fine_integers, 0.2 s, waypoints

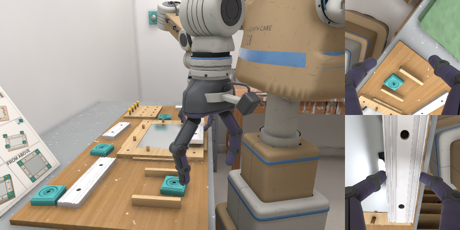R 261 -106 65, 0 0 -100, -96 29 0, 46, tips 0 -31 146, 0 32 146. L 356 349 170, 0 0 -100, 91 41 0, 80, tips 0 48 146, 0 -48 146. Base. Camera 465 691 374, -14 -94 -30, -99 16 -3
26074,-10638,6477,18659,-25235,-50,4597,0,-3106,14594,0,3151,14623,35634,34899,17017,17108,26318,-62,7984,0,4845,14614,0,-4799,14628,0,0,0

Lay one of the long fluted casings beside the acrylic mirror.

26083,-10557,5766,18665,-25235,-56,3101,0,-1387,14167,0,624,13914,35627,34912,17008,17110,26325,-51,8015,0,4868,14613,0,-4807,14621,-1,0,0
